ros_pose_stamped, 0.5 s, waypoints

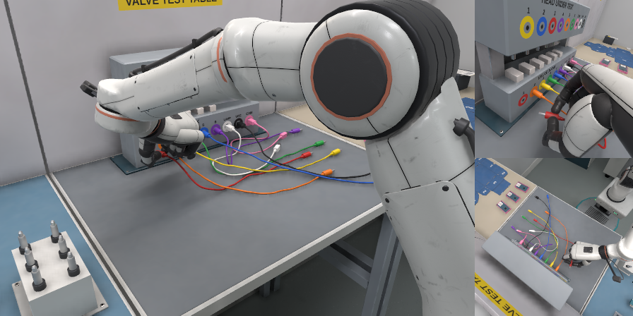R 801 73 915, 45 1 -89, 37 -91 17, 0, tips 25 51 154, 26 79 156, 9 64 89, -14 61 79, -31 59 72. Base. Camera 37 313 1312, 77 -45 -45, -49 -87 1
pose: {position: {x: 0.8013, y: 0.0729, z: 0.9149}, orientation: {x: 0.952, y: 0.204, z: 0.226, w: 0.042}}
gripper: {position: 0.0000}
thumb: {thumb_x: 0.0247, thumb_y: 0.0509, thumb_z: 0.1541}
index: {index_x: 0.0260, index_y: 0.0788, index_z: 0.1561}
middle: {middle_x: 0.0094, middle_y: 0.0636, middle_z: 0.0891}
ring: {ring_x: -0.0140, ring_y: 0.0612, ring_z: 0.0795}
little: {little_x: -0.0311, little_y: 0.0595, little_z: 0.0718}
base: {forward: 0.0000, left: 0.0000, turn_left: 0.000}

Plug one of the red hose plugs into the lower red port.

pose: {position: {x: 0.8375, y: 0.0705, z: 0.8994}, orientation: {x: 0.954, y: 0.101, z: 0.256, w: 0.120}}
gripper: {position: 0.0005}
thumb: {thumb_x: 0.0258, thumb_y: 0.0587, thumb_z: 0.1508}
index: {index_x: 0.0276, index_y: 0.0713, index_z: 0.1521}
middle: {middle_x: 0.0094, middle_y: 0.0637, middle_z: 0.0891}
ring: {ring_x: -0.0142, ring_y: 0.0616, ring_z: 0.0793}
little: {little_x: -0.0303, little_y: 0.0591, little_z: 0.0722}
